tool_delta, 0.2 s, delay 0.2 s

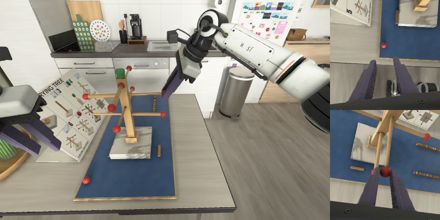R 4 269 482, -45 87 21, -4 -26 97, 22. L -289 280 236, 0 97 24, 98 -5 21, 36. Base. Head 0 36. Camera 553, 0 59 81, 100 0 0

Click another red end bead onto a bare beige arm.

R499497512499506501478 L500500500 B500500500
